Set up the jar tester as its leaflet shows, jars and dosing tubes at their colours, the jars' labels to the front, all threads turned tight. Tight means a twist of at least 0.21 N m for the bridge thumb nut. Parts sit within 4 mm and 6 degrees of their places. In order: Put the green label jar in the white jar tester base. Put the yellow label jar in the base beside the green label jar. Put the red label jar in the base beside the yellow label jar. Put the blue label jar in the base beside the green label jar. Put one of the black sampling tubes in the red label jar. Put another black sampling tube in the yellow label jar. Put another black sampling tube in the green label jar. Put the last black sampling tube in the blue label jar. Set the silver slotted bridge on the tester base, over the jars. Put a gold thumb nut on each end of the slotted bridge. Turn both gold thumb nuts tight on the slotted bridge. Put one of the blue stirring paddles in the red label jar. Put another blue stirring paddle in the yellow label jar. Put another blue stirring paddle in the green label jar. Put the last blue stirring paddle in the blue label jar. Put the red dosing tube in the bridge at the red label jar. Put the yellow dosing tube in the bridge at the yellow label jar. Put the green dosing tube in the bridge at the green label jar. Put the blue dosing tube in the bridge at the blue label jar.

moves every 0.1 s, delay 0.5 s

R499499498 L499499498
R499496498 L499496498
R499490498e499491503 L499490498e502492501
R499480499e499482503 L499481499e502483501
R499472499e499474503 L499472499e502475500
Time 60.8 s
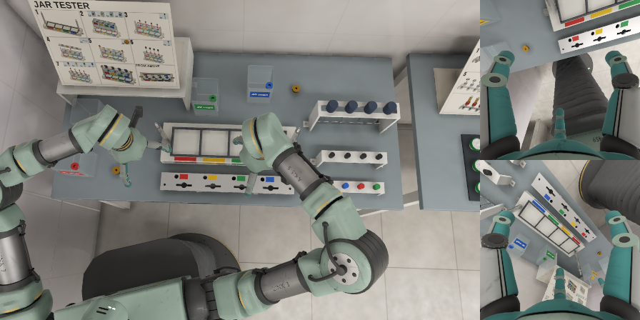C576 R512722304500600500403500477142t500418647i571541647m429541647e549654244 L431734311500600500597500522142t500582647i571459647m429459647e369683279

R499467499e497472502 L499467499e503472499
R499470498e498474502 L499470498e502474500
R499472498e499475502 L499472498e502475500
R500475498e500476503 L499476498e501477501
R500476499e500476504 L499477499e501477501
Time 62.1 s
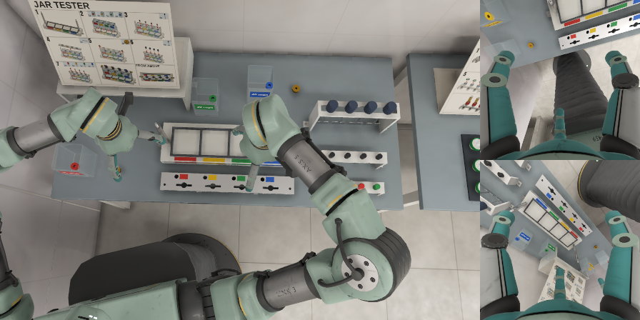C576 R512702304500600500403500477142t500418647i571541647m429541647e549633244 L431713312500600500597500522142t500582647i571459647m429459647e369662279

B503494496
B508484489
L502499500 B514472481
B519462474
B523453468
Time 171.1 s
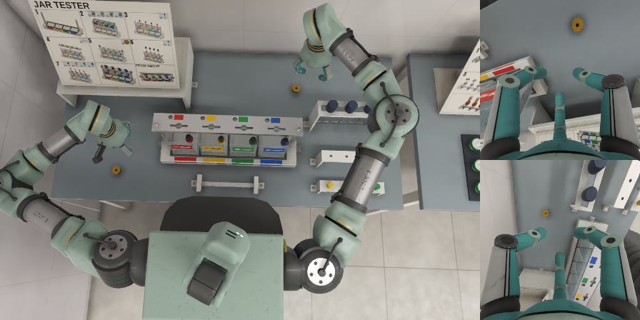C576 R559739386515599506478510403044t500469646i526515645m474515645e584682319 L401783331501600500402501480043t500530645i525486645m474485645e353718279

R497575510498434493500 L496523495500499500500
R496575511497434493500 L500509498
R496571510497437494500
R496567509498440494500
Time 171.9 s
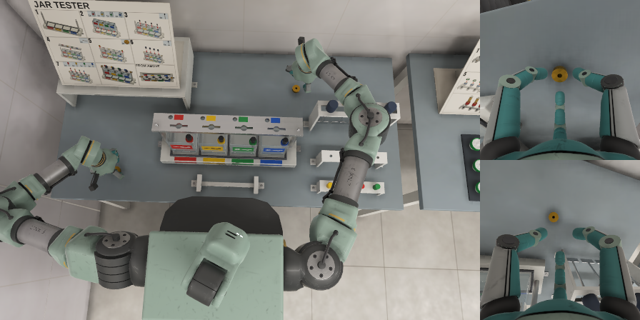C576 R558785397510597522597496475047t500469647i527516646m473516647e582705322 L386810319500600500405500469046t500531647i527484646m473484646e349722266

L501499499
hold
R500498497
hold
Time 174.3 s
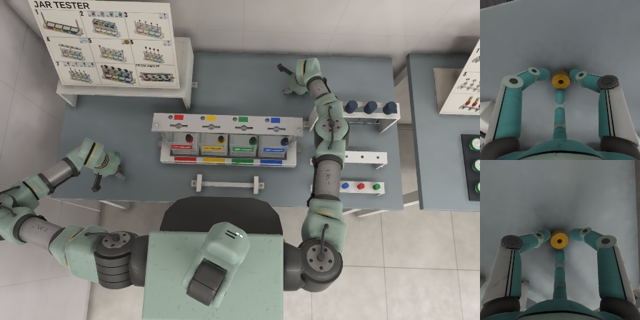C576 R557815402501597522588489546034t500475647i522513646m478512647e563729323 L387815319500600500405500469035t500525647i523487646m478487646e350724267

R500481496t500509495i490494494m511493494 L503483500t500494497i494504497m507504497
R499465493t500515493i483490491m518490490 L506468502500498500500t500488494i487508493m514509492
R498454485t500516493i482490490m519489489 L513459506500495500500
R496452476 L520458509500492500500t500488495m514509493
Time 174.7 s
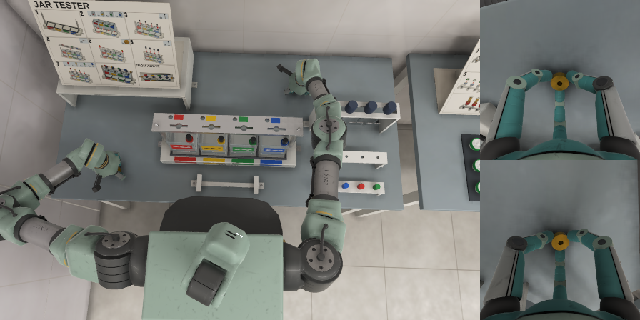C576 R557815402501597523588489546026t500480647i519511647m481511647e563729323 L387815319500600500405500469027t500520647i519489646m481488647e350725267

R494453470 L526459512500491500500t500486494i486509492m516510492
R492446465499499501500m518488489 L533453516500488500500t500484492i484510490m518511490
R490439459e538459483 L539447520500486500500
R490435451i486493492m517487489 L543441523500484500500i484510491
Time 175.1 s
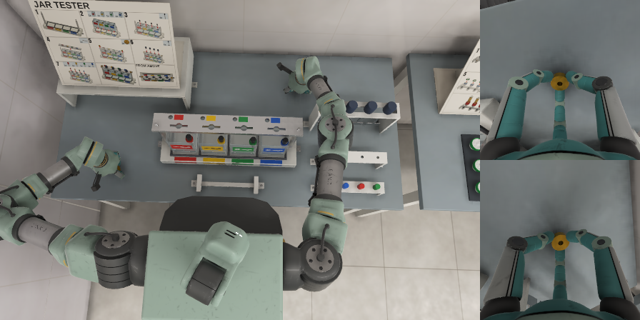C576 R557808401501597523588488546023t500482646i517510646m483511646e573721323 L388809320500600500405500468024t500519646i517489646m482489646e349721267

R490436445 L544439523500484501500t500485493
R491441440 L545439522500484500500
R492445436 L545439523500483500500
R494449432m516486489 L545439523499483500500
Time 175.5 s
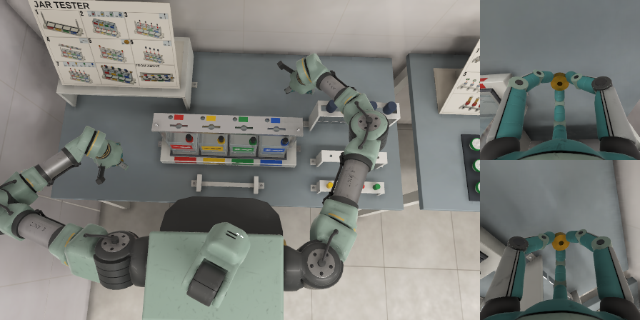C576 R554789390501597523588489546020t500483646i515508645m484511646e589705318 L398793325500600500410501456023t500518646i517490645m483489646e352721274

R495453431499499500500 L545442524499484500500
R496459437 L543451522500486500500
R496467447 L537462519500488500500
R497479466 L524477512
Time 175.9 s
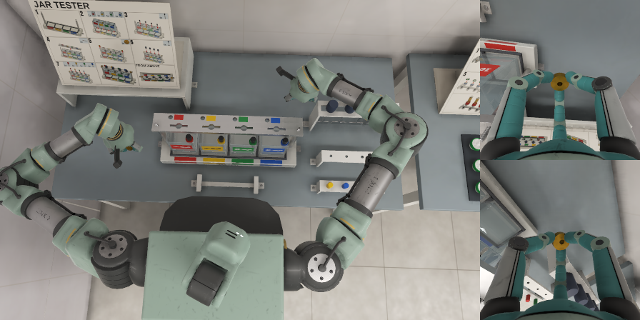C576 R551770373500597523588489546020t500483646i515508645m484511646e599694311 L412774332500600501420500440023t500518646i517489645m483489646e357719287

R498489484i485494493m516486490 L511489505500497500500
R499496496 Li485511491m517512490
hold
hold
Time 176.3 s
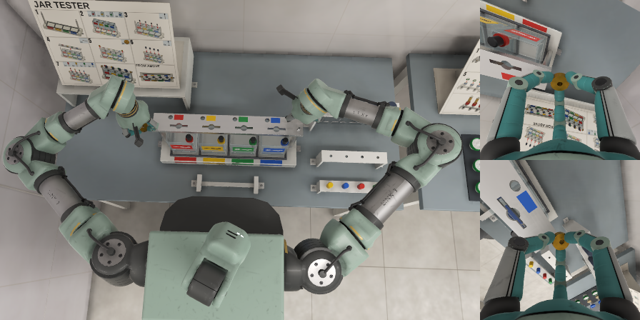C576 R549751347500597523588489547020t500482646i515508645m484511646e610682299 L430752342500600500435500424023t500518646i517489645m483489646e373711309

hold
Rm516485490
L500499499
R499499499 L499499499
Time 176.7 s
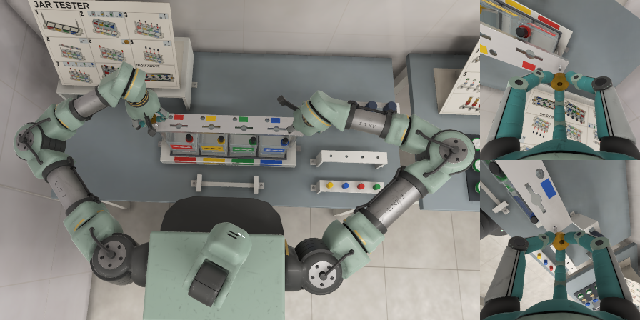C576 R548747341500597523587489547020t500482646i514509645m483510646e611680298 L434748345500600500439500421023t500518646i517490645m483489646e376709311

hold
hold
Ri488493492
Lm516513490
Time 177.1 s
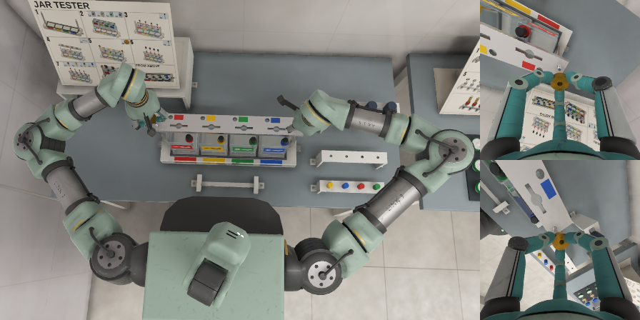C576 R548747341500597522588489547020t500482646i514509645m483510646e611680298 L434748344500600500438500421023t500518646i517490645m483489646e376709311

hold
R500499498502500500500
R500500498505500499500
R500500497509500499500
R500500497511500499500
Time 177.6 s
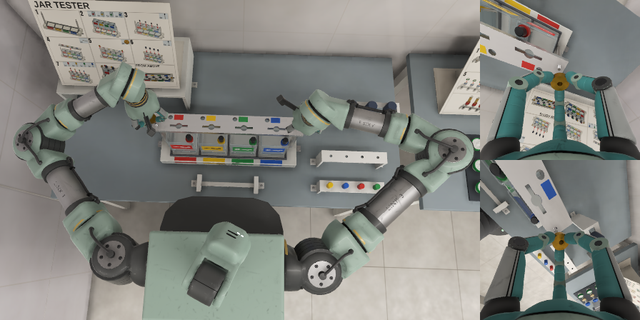C576 R548748341500597522588489547020t500482646i513509645m482509646e611681298 L434748345500600500438500421023t500518646i517490645m483489646e375709311

R499500496512500499500
R499500497511500499500
R499500497509500499500
Rt499514493i489493493m517486489 Li486512492
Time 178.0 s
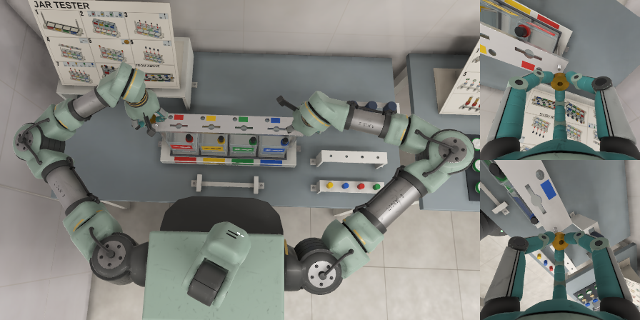C576 R548748341500597524587488547020t500482646i514509645m482509646e611681298 L434748345500600500438500421023t500519646i517490645m483490646e375709311

R500499499
hold
hold
hold
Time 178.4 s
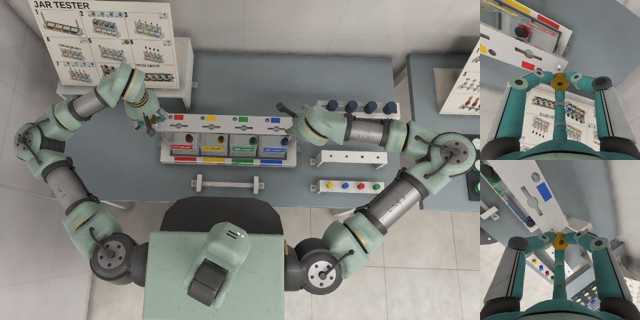C576 R548748341502592539587480544020t500482646i514509645m482509646e613682296 L434748344500600500438500421023t500519646i517490645m483490646e375709311

R500505498 L500505499
R500512498 L500511499
R500517498t499515493i490493494m518486489 L501515500499500501500
R500516499t499515492 L501515500
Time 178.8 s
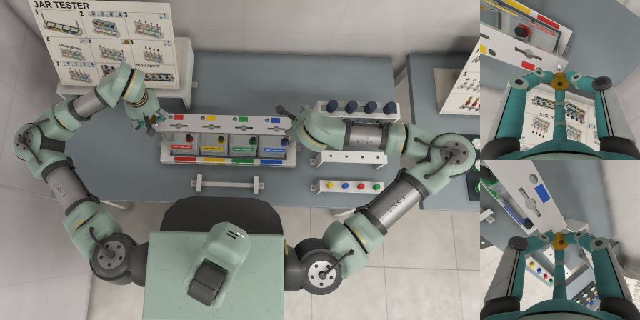C576 R548748341502591542587478544020t500482646i514509645m482509646e613682296 L434748345500600500438500421023t500519646i517490645m483490646e375709311

R500514499t499514492 L501513500
R500514499t499514492m518486488 L500513499
R500513498t499515493 L500511499
R500512498t499515493 L500511498
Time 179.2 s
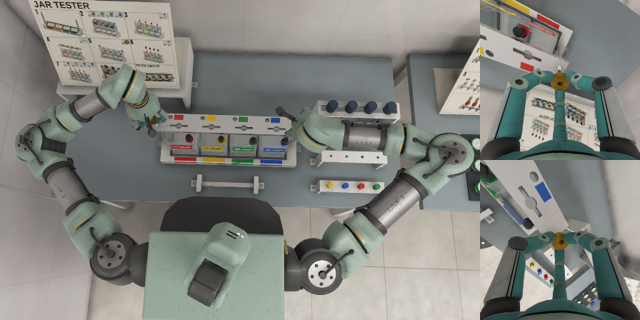C576 R548752340502591541587478544020t500482646i514509645m482509646e613684297 L434752345500600500438499421023t500519646i517490645m483490646e376711311

R500507499t499515493m517487489 L500510499
Rt499515493i490494495m517486489 L500509499
R500500499t499515493 L500506499
Rt499515493m518486489
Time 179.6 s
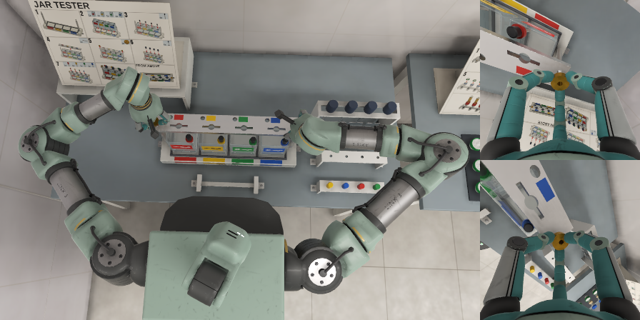C576 R548758341502591542587478544020t500482646i514508645m483509646e613688298 L434757345499600499438499421023t500519646i517490645m483490646e376715311

Rt499515493
Rt499515493i491494495m518486488
Rt499516493
Rt499512495i493496497m514489492
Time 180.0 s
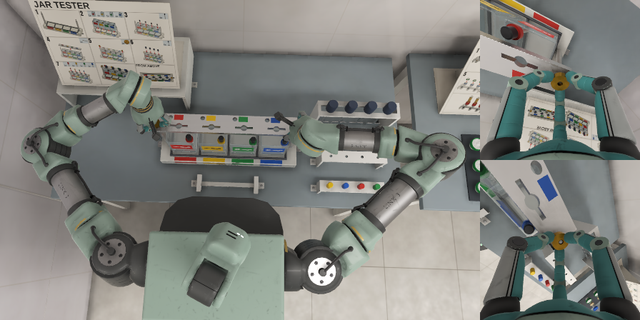C576 R548760340502591542587478544020t500481646i514508645m483509646e613689298 L434761345499600499438499421023t500519646i517490646m483490646e376717310

Rt500504498i498499499m505496498 Lt500484492m515513490
Rt500499500i501500500m499500500
R500499499t500498500i502501500m498501500
Rt500497500i503502501m497501500
Rt500496500i505503501m496502500
R500499500499498500500t500494500i508505501m495503500
R500499501492488498500i509506501
R501499502485476496500i505503501
R501500503478465494500
R500500504475458493500t500498501
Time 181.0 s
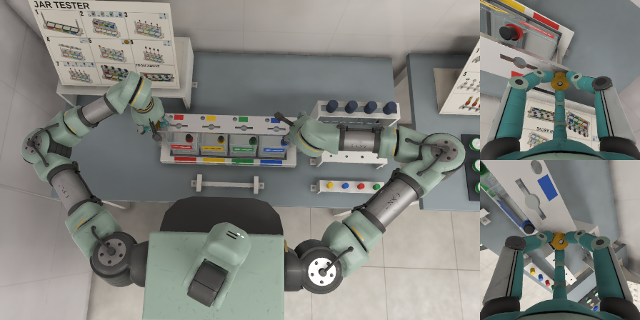C576 R548760340502591542587478544025t500478646i516509645m480511646e612689298 L434761345499600499438499421023t500519646i517490646m483490645e376717310

R499499504476453492500
R499498503481451493500 Lm515513491
R499498500489449495500
R500499499495448497500
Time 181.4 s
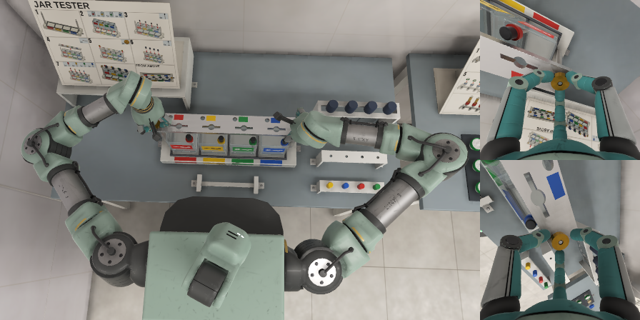C576 R548760341498596527573483567038t500473646i524514646m476513646e612686298 L434761345499600499438499421023t500519646i517490646m483490645e376717310

R500499498499451499500
R500499499500458500500
R500498499500474501500
R500498499500488500500t500501499
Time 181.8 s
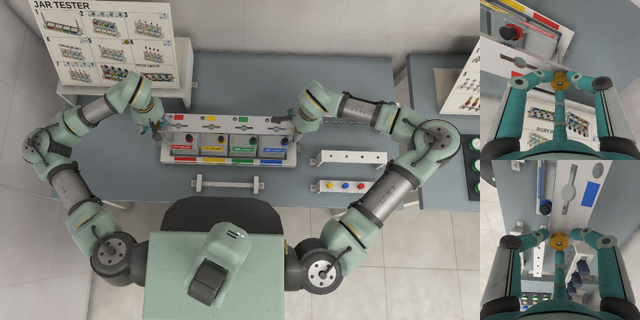C576 R548760342499600502528499596040t500472647i524514647m476513646e606682303 L434761345499600499438499421023t500519646i517491646m483490645e376717310

hold
hold
hold
R500499499501501500500t500503500i496498500m503499500 L500499499501507500500
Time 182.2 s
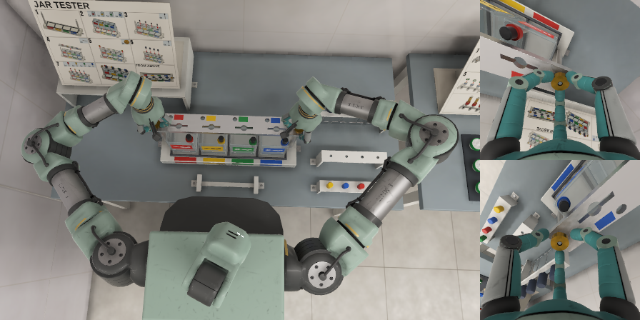C576 R548761341500600499471501596040t500472647i524514647m476513646e604679305 L434761345499600499438499421023t500519646i517491646m483490646e376717310

R500499499501502500500t500504500 L500498499501518499500
R500499499501505500500i496498500m504498500 L500498499501536499500
R499499498500508500500t500504500i496498500m503498500 L500498499500552499500
R499499498500513500500t500504500i496498500m503498500 L500498499500562500500
R499499498500520500500t500504500i496498500m503498500 L500498499500565500500
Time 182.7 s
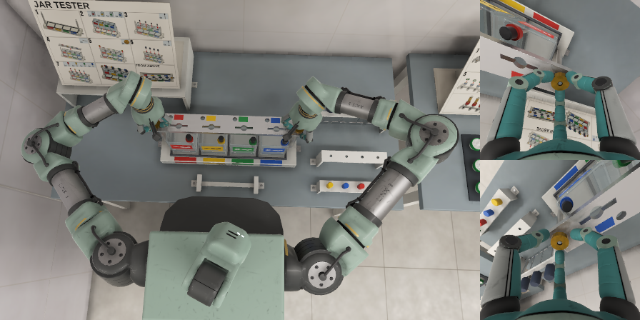C576 R548760342500600499466501594039t500473646i524514647m476513646e604678305 L434761345499600499438499421023t500519646i517491646m483490646e376717310

R500499499500538500500t500504500i496497500m503498500 L500498499501566500500
R500499499500555500500t500501500i499499500m500499500 L500498499500566500500
R500499499500566500500t500506498i492496496m507495497e500507501 L500498499500566500500
R500499499500570500500t500511494i485492491m514491492 L500498499500566500500
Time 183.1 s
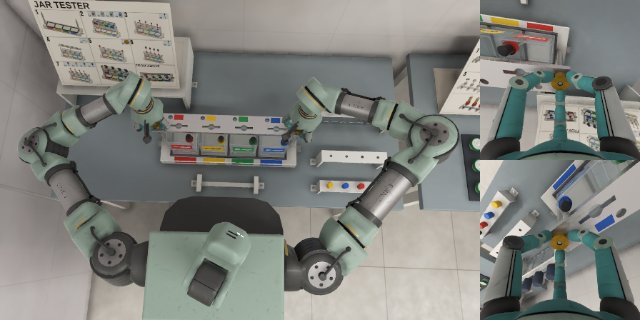C576 R548760341500600500472500596029t500478646i519511647m480511646e604679305 L434761345500600500409500459023t500519647i517490646m483491646e375713310

R500499499500571500500t500515492i481489488m519488489 L500498499500566500500
R500499498500571500500t500514493i482490489 L500498499500566500500
R500498498500571500500i483490490m517488491 L501498499500566500500
R500498498501570500500 L501498499500566500500
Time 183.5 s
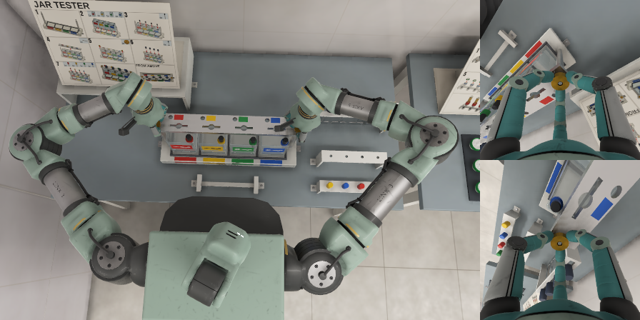C576 R548760341500600500523500597026t500479647i518510647m481512647e605681305 L434761345500600500408499540023t500519647i517490646m483491646e374707310

R499498498500570500500 L501498499500566500500
R499498498500570500500 L501498499500566500500
R499498498500571500500 L500498499500566500500
R499498498500571500500m515487491 L500498499500566500500
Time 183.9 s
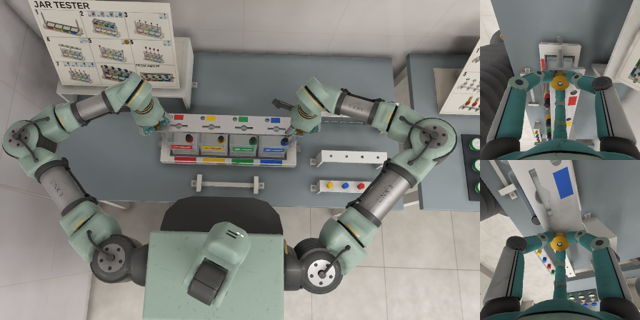C576 R548761342500600500590500544023t500481646i516510646m483511646e606685304 L434761345500600500467500595023t500519646i517490646m483491646e373701310

R499498498500571500500 L500498499500566500500
R499498498500571500500 L501498499500566500500
R498498499500571500500 L501498499500566500500
R498498499500570500500 L500498499500566500500
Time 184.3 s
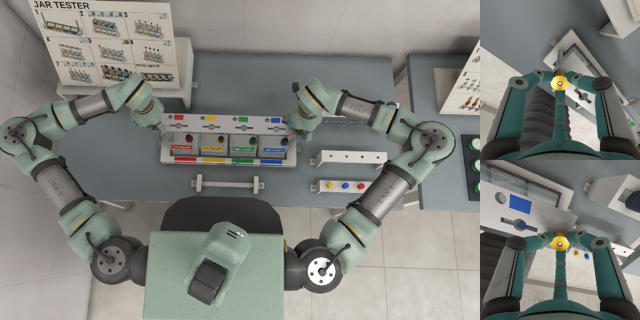C576 R548761342500600500595500468023t500481646i516510646m483512646e607688304 L434761345499600500539500592023t500519646i517490646m483490646e373698310

R499498499500570500500 L500498498500566500500
R499498499500570500500e498511502 L500498498500566500500e502493501
R498498499500571500500 L500498498500566500500e505487502
R498498499500571500500i482490490m515487491 L500498499500566500500i486513491
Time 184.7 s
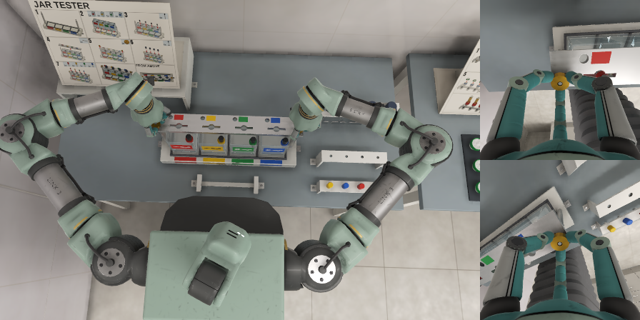C576 R548761341500600500524500403023t500481646i516509646m483511646e608694304 L434761345500600500597500524023t500519646i517490646m482490646e374692310

R499498499500571500500 L500498499500566500500
R499498499500570500500 L500497499500566500500
R499498499500570500500 L500497499500566500500
R499498499500570500500 L500498499500562500500
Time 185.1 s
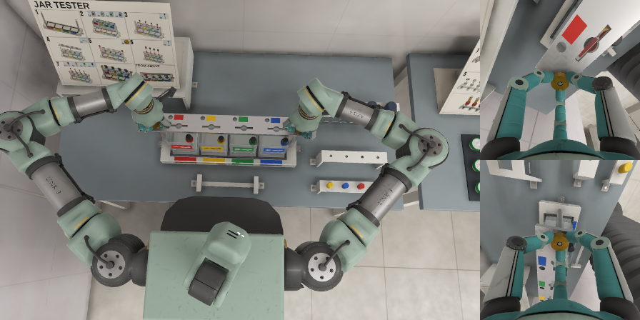C576 R548761341500600500440500420023t500481646i516509646m483511646e608698304 L434761345500600501583500444023t500519646i517490646m482491646e374688310

R499498499500571500500 L500498499500543500500
R500498499500567500500 L500497499500521500500
R500498499500546500500
R500498499500522500500
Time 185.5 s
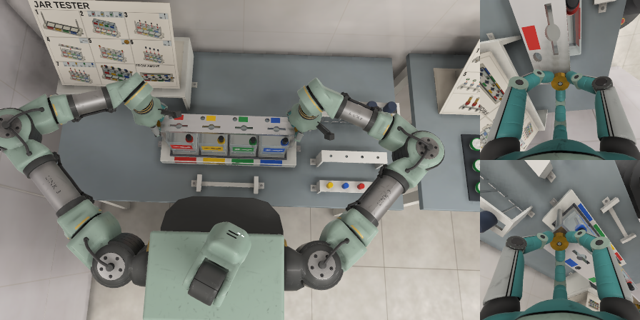C576 R548761341500600500400500496023t500480646i516509646m483510646e608704304 L434761345500600500515500401023t500519646i517490646m482491646e375684310

R500498499500506500500t500512495i487492493m513489492 Lm516511491
Rt500510496i490493495m510490494
hold
R500498498500499500500t500508497i492495496m508493496 Lt500487494i490509494m512508494
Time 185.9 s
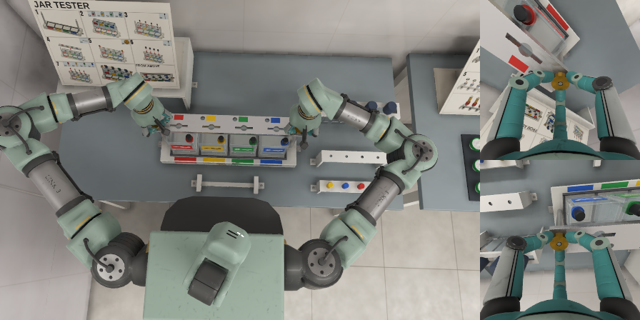C576 R548761341500600500426499567023t500480646i515509646m482510646e607709304 L434761345500600500467500406023t500519646i517491646m482491646e376682310

R500497498500496500500t500503499i497498499m503498499 L500497499500497500500t500496498i496503498m504503498
R500497498500489500500t500499500i500501500m500501500 L500497499500490500500t500501500i501500500m499500500
R500497499500470500500t500498500i502501500m499501500 L500497499500470500500t500502500i502499500m498499500
R500498499500450500500t500497499i503501499m498502499 L500497498500451500500t500502500i503498500m497499500
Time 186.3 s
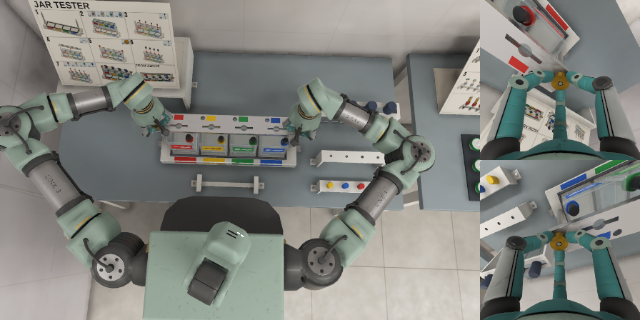C576 R548761342500600500440500580023t500480646i516509646m482510646e607710304 L434761345500600500467500406023t500519646i517491646m482491646e376682310

R500498499500436500500t500497499i503501499m497502499 L500498498500438500500t500503500i503498500m497499500
R501499499500433500500m498501500 L500499498500435500500
R501499499500432500500t500499500 L500500499500434500500t500503500
R500499499500432500500i503501501 L500500499500433500500i501499500m499499500
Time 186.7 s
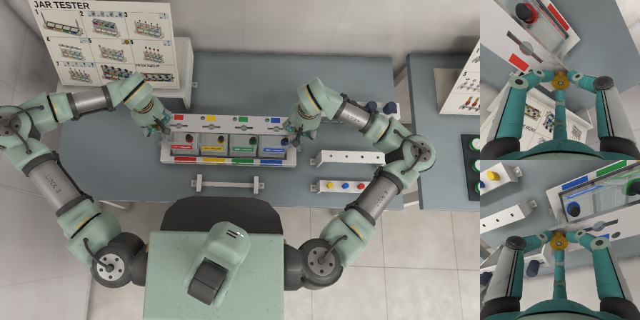C576 R548761341500600500434500575026t500478647i517511647m481510647e607710304 L434761345500600500474500403026t500522647i518490646m481490646e376682310

R500498499500432500500m499501501 L500499498500433500500
R499498498500432500500t500499501 L500499498500433500500m500499500
R500499498500432500500i501501500 L500499498500434500500m500499500
R500499499500432500500 L499499499500434500500
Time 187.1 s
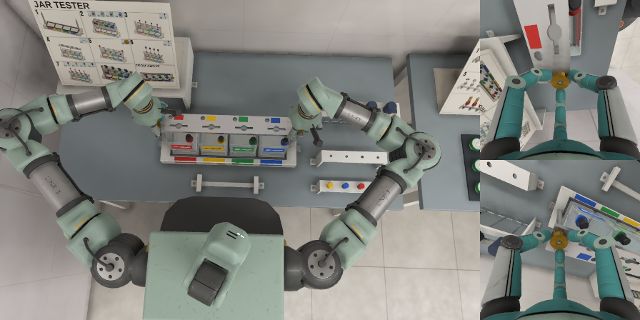C576 R548760341500600500400500507032t500475646i519512646m478512646e607705304 L434760345500600500547500412033t500525647i521489646m478489646e375685310

R500499499500432500500 L499499499500434500500
R500498499500432501500e498483501 L500498499500434500500
R500498499500431501500 L500499499500433500500
R500498499500432500500 L500498499500433500500
